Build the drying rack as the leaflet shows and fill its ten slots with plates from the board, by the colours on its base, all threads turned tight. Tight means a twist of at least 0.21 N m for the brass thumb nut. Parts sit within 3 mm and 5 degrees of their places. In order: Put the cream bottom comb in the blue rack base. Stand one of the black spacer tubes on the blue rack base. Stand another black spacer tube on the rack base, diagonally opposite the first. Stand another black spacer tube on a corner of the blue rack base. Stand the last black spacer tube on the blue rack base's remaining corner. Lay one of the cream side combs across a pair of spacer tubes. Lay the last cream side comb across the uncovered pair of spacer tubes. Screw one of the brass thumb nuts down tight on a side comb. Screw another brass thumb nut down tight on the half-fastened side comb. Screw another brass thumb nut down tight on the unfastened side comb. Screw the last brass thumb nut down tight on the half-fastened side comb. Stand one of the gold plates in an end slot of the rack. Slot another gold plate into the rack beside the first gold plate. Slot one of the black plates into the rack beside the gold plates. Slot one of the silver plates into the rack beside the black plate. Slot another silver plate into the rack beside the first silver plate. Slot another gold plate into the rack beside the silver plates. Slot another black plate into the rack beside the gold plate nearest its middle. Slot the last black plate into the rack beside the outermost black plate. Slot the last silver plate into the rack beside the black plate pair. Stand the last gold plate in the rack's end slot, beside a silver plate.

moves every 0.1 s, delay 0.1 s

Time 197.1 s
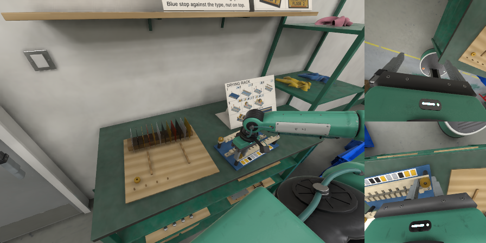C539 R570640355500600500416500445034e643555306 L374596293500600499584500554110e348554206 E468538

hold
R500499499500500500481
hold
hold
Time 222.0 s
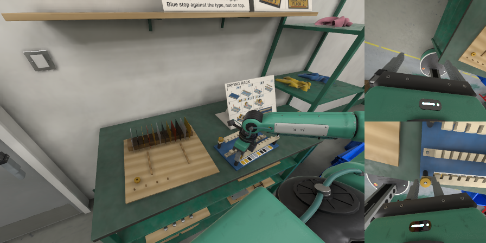C539 R570641355500600499568500573034e643555306 L374596293500600499584500554110e348554206 E468538

R500499499501500500481
hold
hold
hold
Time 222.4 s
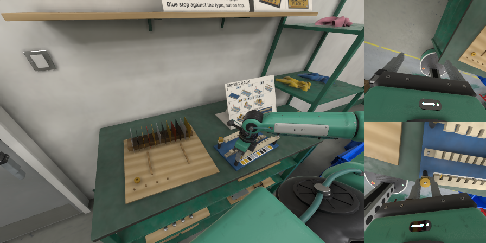C539 R570641355500600500568500574025e643555306 L374596293500600499584500554110e348554206 E468538

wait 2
R500499498500521500500e499505501
R500499498500541500500
R500499498500550501500
R500499498500551501500
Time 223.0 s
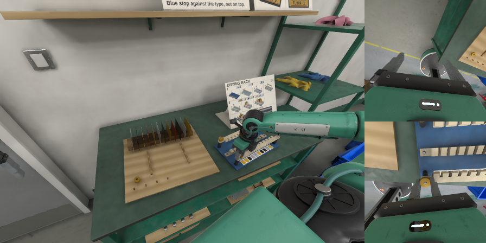C539 R570640355500600500589500545025e643555305 L374595293500600499584500554110e348554206 E468538

R500499498500551500500
R500499498499548500500
R500499498499531500500
hold
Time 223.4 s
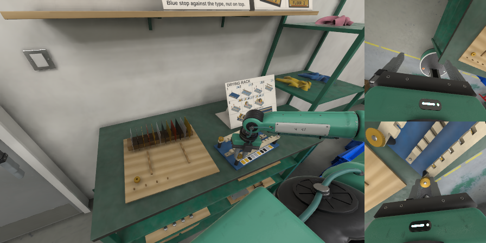C539 R570640355500600500597500478025e643555306 L374595293500600499584500554110e348554206 E468538

R500499498500502500500
hold
hold
R500499498500521500500
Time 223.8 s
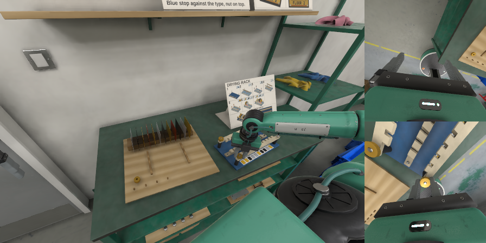C539 R570640355500600500596500473025e643555306 L374595293500600499584500554110e348554206 E468538

R500499498500539500500e499504502
R500499498500531500500
R500499498500513500500
hold
